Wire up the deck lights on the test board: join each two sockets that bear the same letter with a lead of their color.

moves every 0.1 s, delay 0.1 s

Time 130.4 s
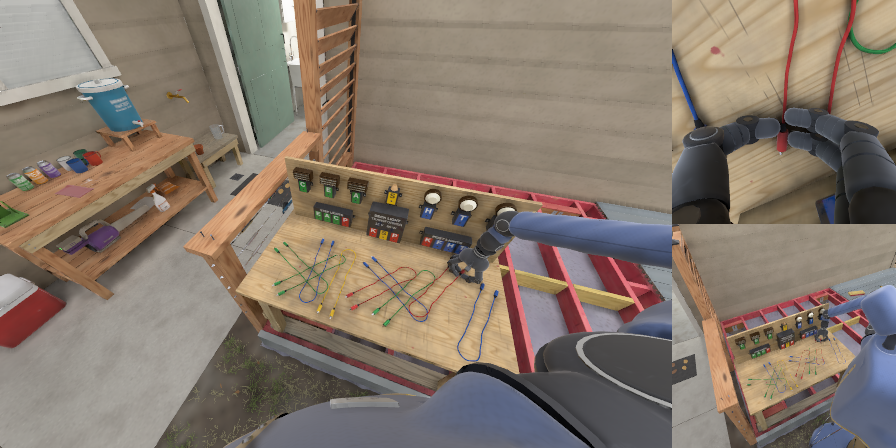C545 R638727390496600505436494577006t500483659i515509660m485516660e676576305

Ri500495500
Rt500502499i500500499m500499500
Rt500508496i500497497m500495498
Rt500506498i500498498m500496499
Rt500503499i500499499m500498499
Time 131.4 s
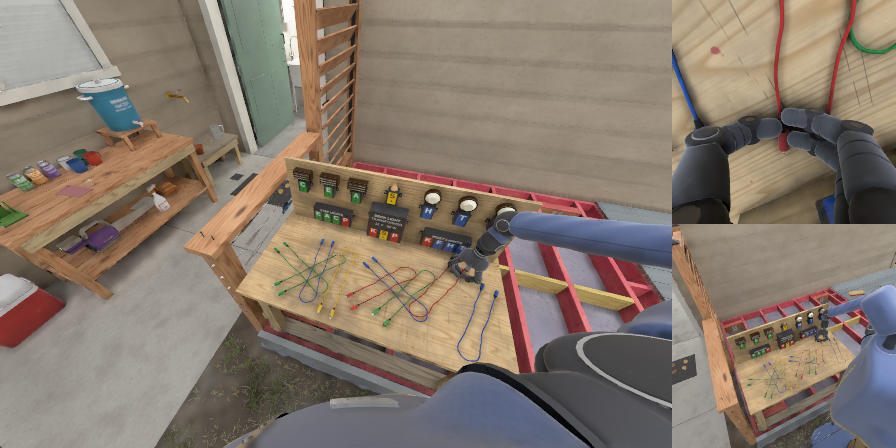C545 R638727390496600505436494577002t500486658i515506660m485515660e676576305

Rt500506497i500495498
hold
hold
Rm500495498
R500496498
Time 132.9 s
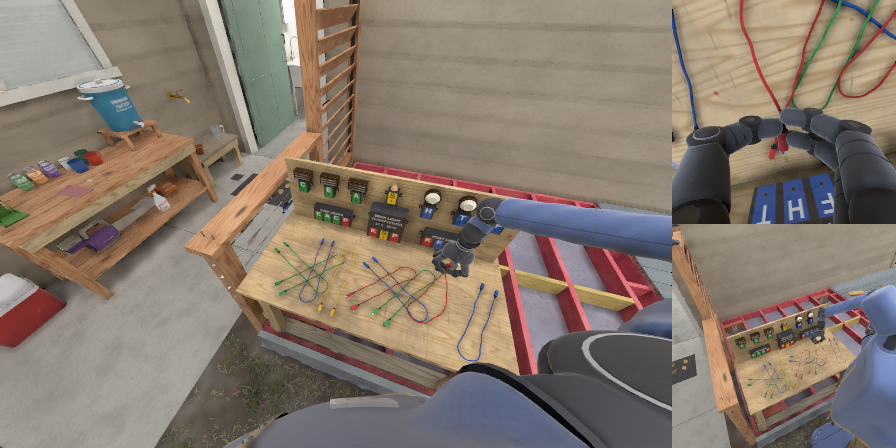C545 R607709387500600504416498555000t500487659i515504660m485514660e672578314

R472501536500489498500t500508495i500494496m500492497
R489502533500493499500t500505497i500496498m500495498
R499501524500496499500t500503498i500498499m500497499
R502500513
R502499505i500497498
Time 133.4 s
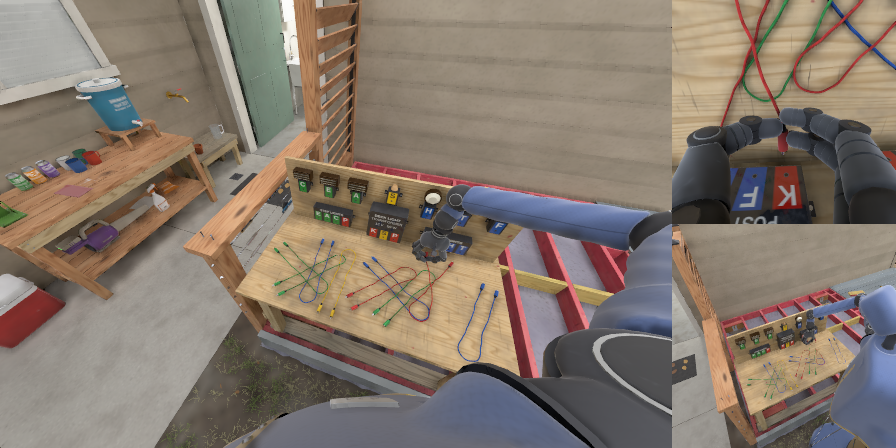C546 R598711403502600503409500541000t500487659i515505661m485514660e663584325

R499498500501500500500t500504498m500496499
Rt500505497m500496498
R499499499
Rt500506497i500495497m500495498
hold
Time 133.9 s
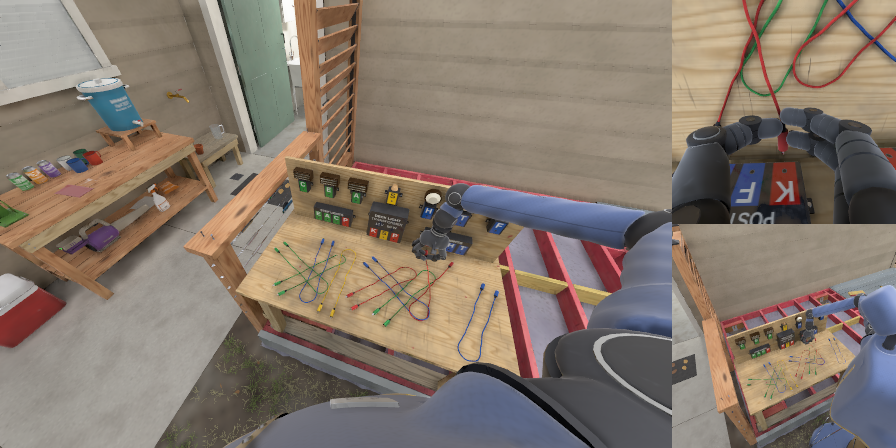C546 R598711404502600504409500541000t500486659i515505661m485514660e663585325

R500498501t500507496m500494497
R501498503
R501499504i500495497
R501499504
R500499504501500500500
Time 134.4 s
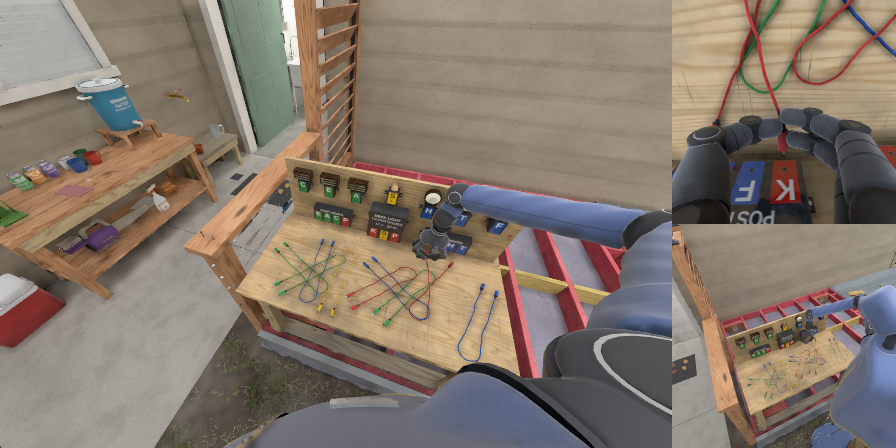C546 R598711405502600504409500541000t500487659i515504661m485514660e662585326

R500498503
R501499503
R501499504
R500499504
R501498504
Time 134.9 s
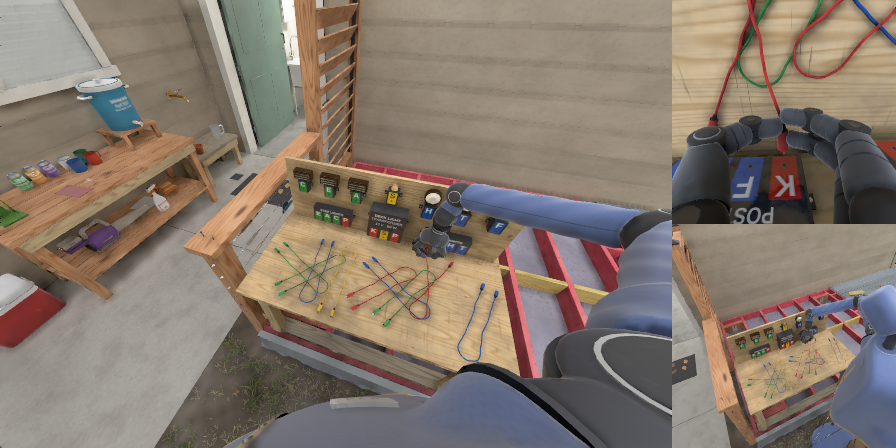C546 R599712408502600505409500541000t500487659i515504661m485514660e662585327

R501498503
R501498503
R500499503
R501498504
R501498504
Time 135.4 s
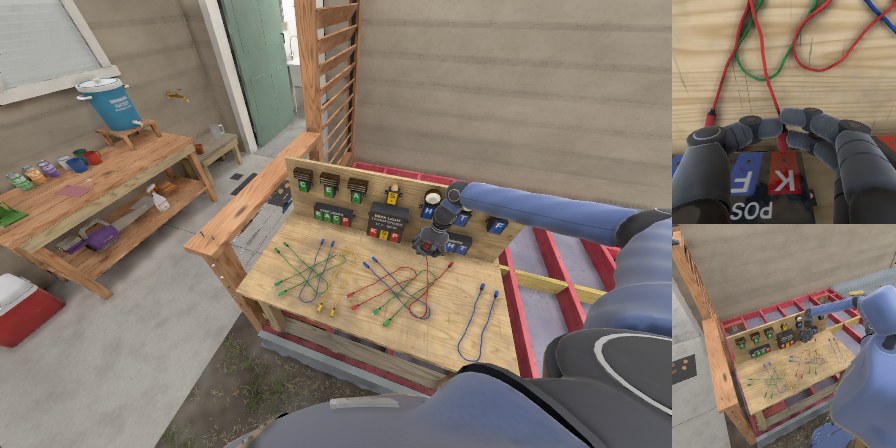C546 R600712410502600505409500541000t500487659i515504661m485514660e661586328

R501498504
R501498503
R501498503
R500498503
R500498504
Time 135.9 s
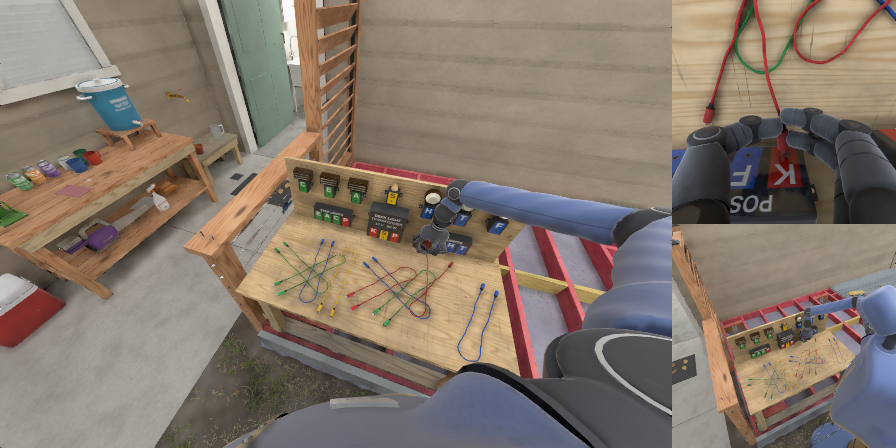C546 R601712413502600505409500541000t500487659i515504661m485514660e660586328

R501497504
R502497505t500508495i500494496m500493497
R502497506t500509494i500493495m500492496
R502498506t500511493i500492495m500491496
R502498506t500512492i500491494m500490495
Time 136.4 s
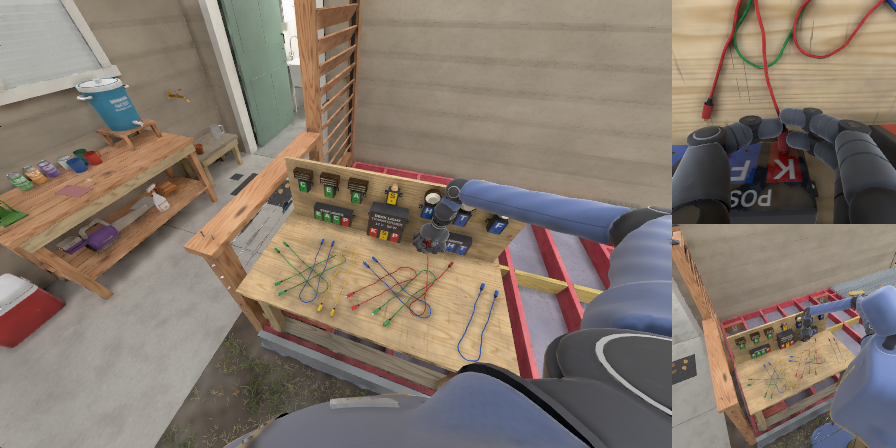C545 R602712415502600504409500541000t500487659i515504660m485514660e660586330

R502498506t500513492i500490494m500489495
R502498507
R500499500500500500500t500514491
R499498499
Rm500488495
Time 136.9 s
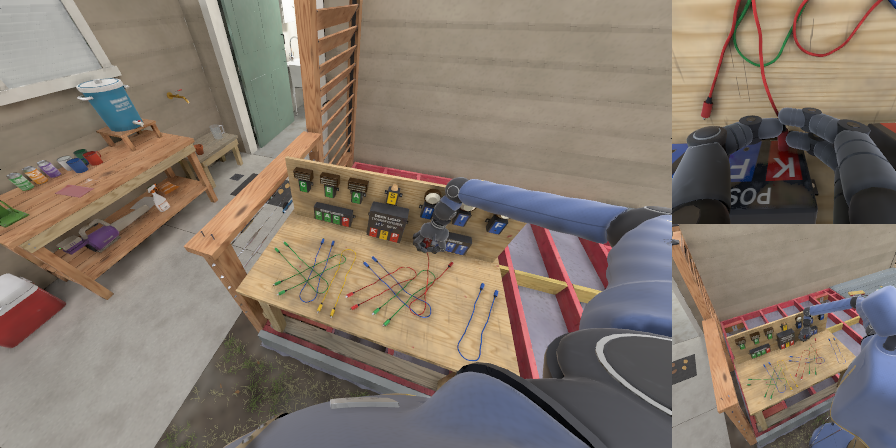C545 R602712415502600504409500541000t500487659i515503660m485514660e659587330

hold
R500498500t500512492m500490495
Rt500510494i500493496m500492496
R499498499t500508495i500495497m500493497
Rt500505497i500497498m500495498
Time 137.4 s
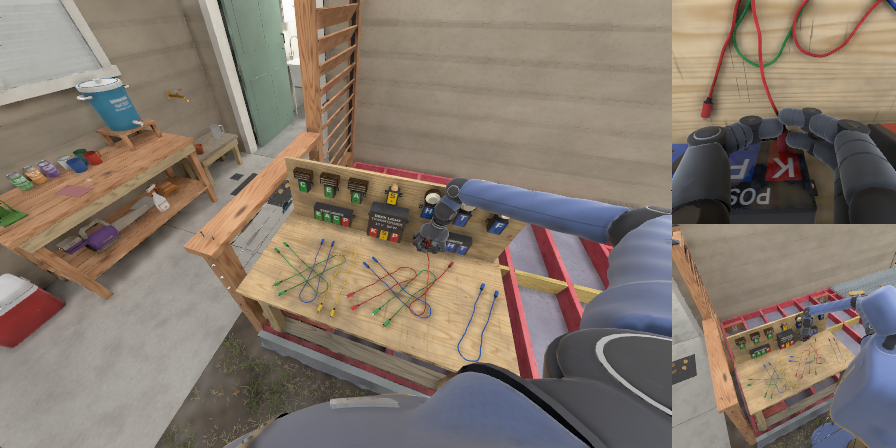C546 R601712415501600504409500541000t500487659i515503660m485513660e659586330

Rt500504498i500498499m500497499
hold
hold
Ri500497498
hold
hold
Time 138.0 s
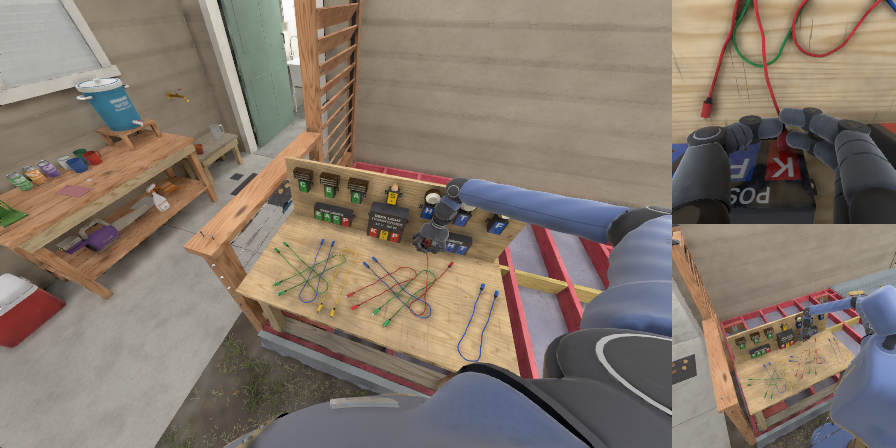C546 R601711415501600504409500541000t500487660i515504661m485514660e659586329

hold
R500498499i500498498
Rt500500498i500504499m500500499
R500498499501500499500t500493499i500513500m500506500
Rt500490500i500517500m500508500
Rt500490500i500515500m500508500
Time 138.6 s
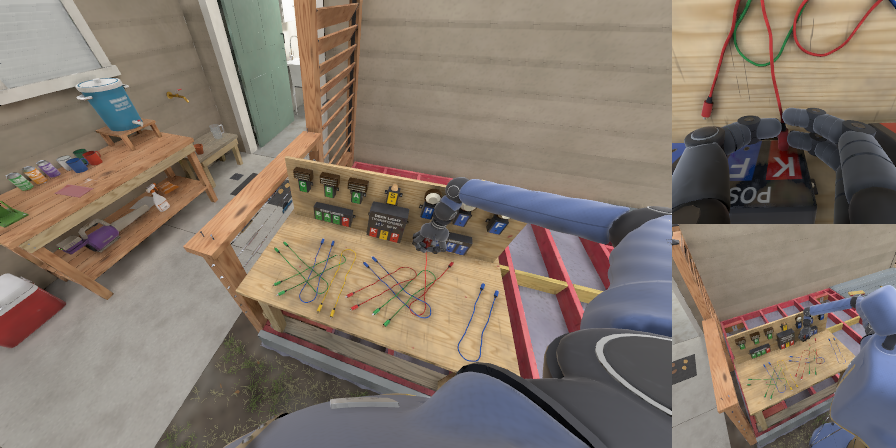C546 R602711415502600505409500541012t500481659i515514660m485518660e660586329

R499498498t500494500
Rm500502500
hold
hold
hold
R498493495t500501500
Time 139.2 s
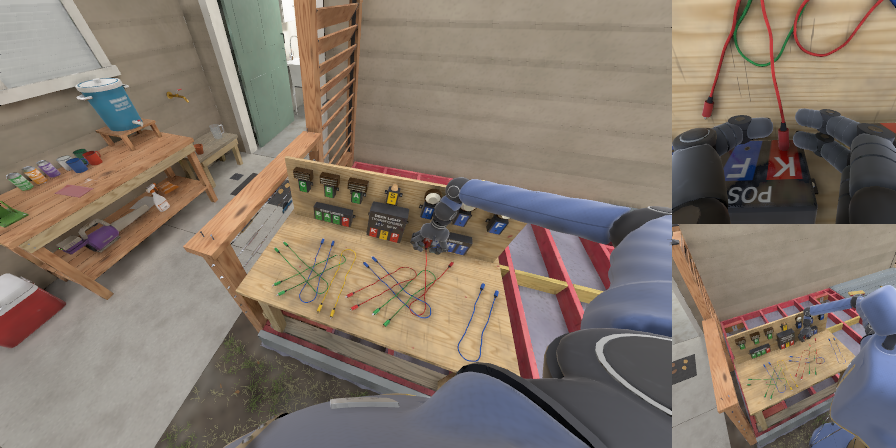C546 R602711414502600505409500541025t500475659i515522660m485523660e660586329

R497488490
R495483480500502500500
R495482468499504501500
R501484453499506501500
R510489445498507501500
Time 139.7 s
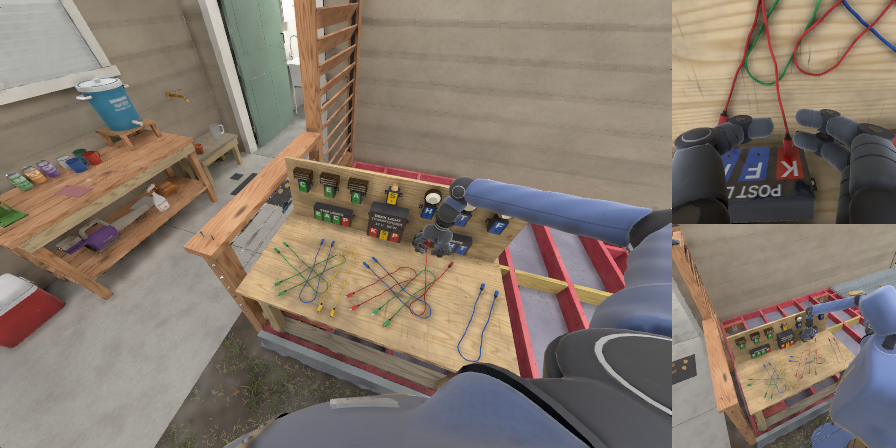C546 R601704398502600505412500547024t500476659i515522660m485523660e666581321

R530496452498508501500
R547503468498508501500
R553514493498508501500
R548522515498508501500
R535525526499507501500e494509509
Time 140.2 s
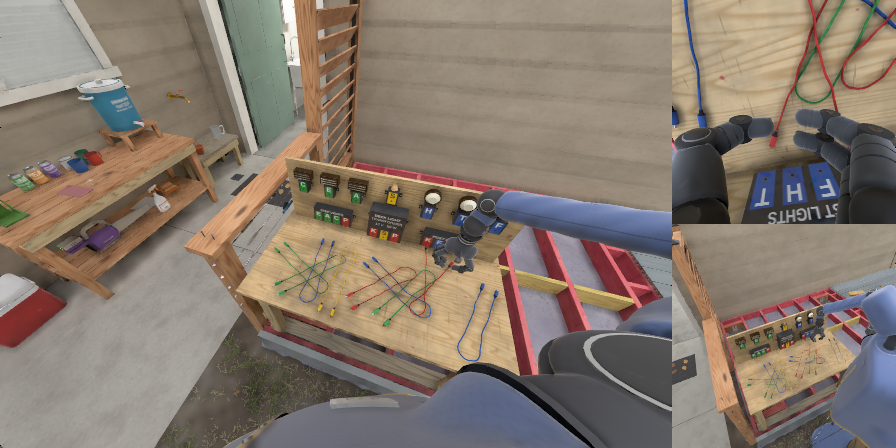C545 R622709391501600501419500558024t500476659i515523660m485523660e674575309

R522522526500505500500e491511514
R511515520
R505508511
R502502504
R500499500
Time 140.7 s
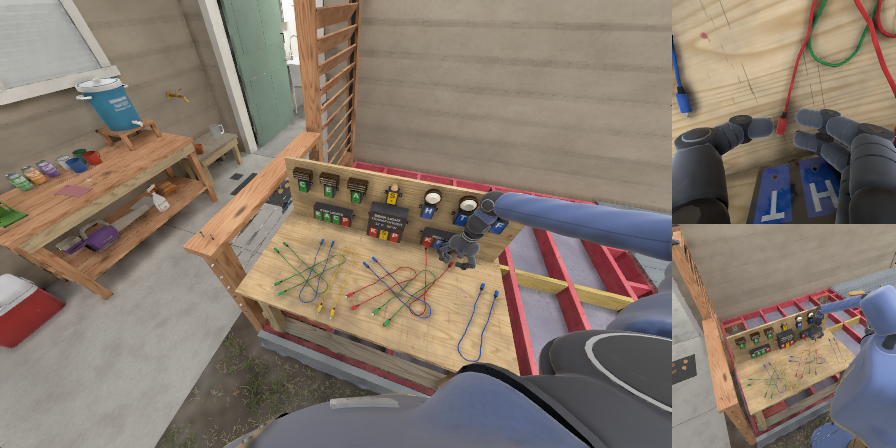C546 R629717399501600501422500562024t500476659i515523660m485523660e671579313

hold
hold
hold
hold
R499498500
hold
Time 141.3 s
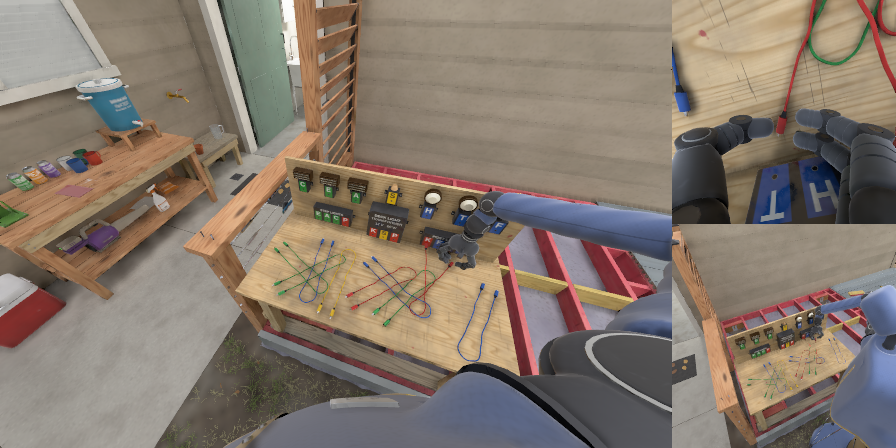C546 R629717400501600501421500562024t500476659i515523660m485523660e671579313

hold
hold
R499501498
R500505497
R500510497
R500513498499499501500
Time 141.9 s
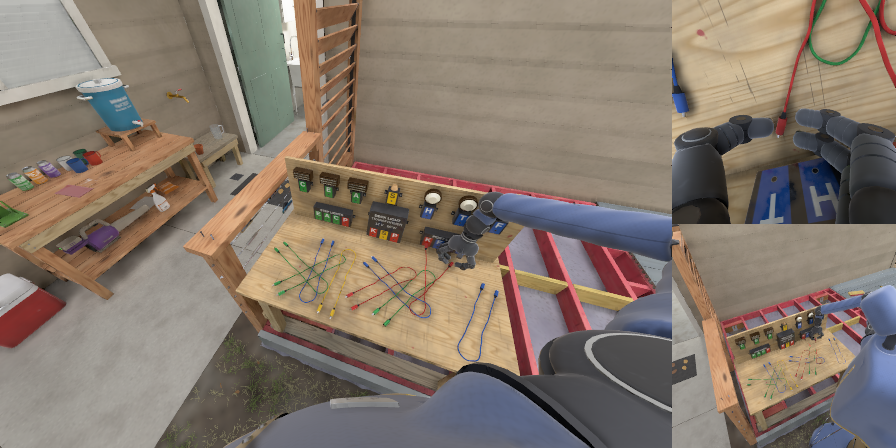C546 R629719400501600501422500562024t500476659i515523660m485523660e671580314

R499515498
R499515498
R499512498
R499507499
hold
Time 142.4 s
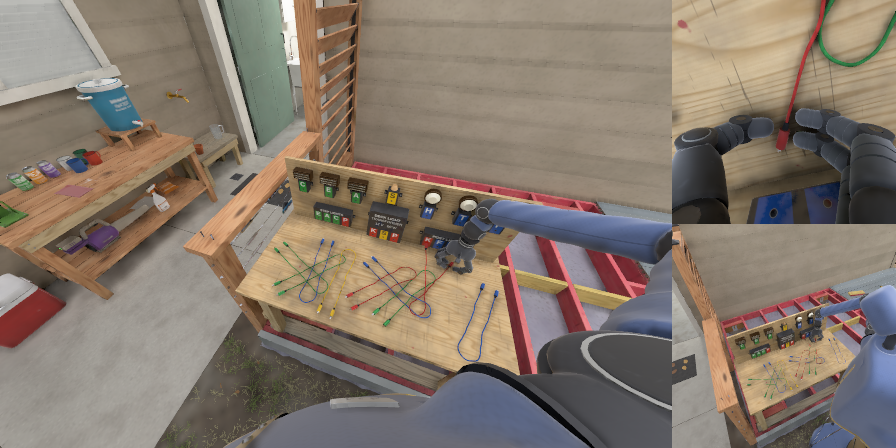C546 R629727399500600500421500561024t500476658i515522660m485523660e669584315

R500499499
hold
hold
Rt500504500i500495500m500495500
hold
Ri500495500m500495500
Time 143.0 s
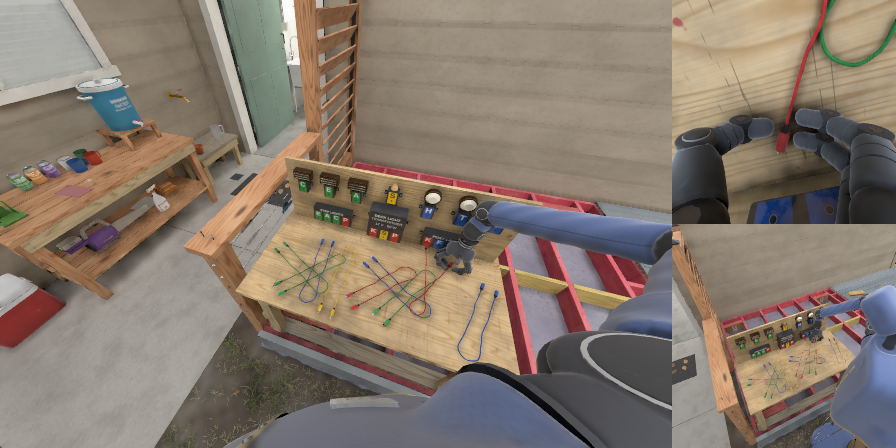C545 R629727399500600500421500561018t500479658i515519660m485520660e669584315

Rt500503500i500495500m500495500
Ri500495500m500495500
Rt500503500i500495500m500495500
Rt500503500i500495500m500495500
Rt500504500i500495500m500495500
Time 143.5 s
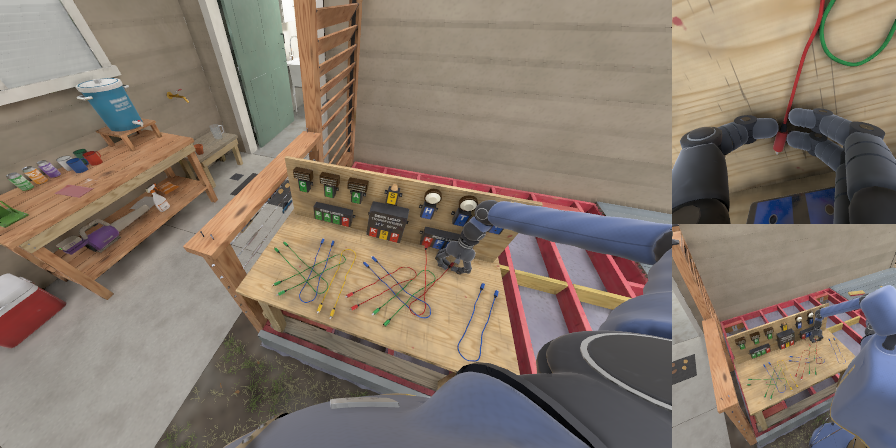C545 R629727399500600500421500561009t500482658i515514660m485514660e669584315

Rt500499500i500495500m500501500
Rt500498500i500495500m500501500
Ri500495500
Ri500495500
Ri500495500
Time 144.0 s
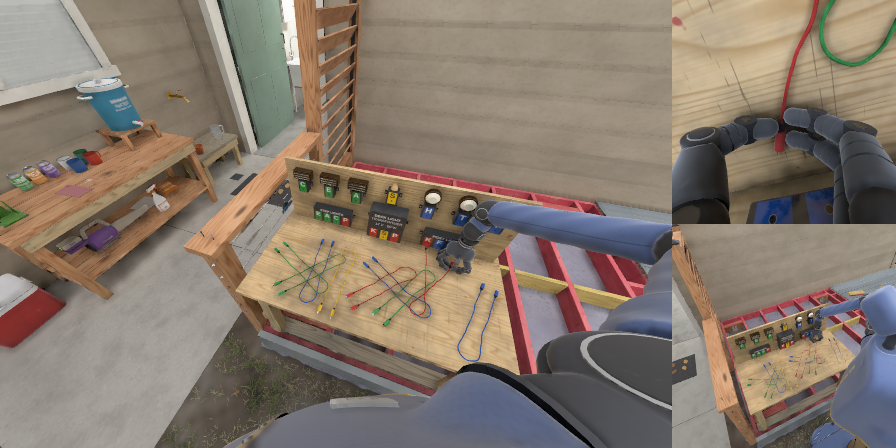C546 R629727399500600500421500561006t500481658i515508660m485513660e669584315

Rt500503499i500499499m500498499
Rt500508497i500496497m500494497
Rt500513494i500493495m500490495
Rt500513493i500491494m500489494
Rt500509496i500493497m500491497
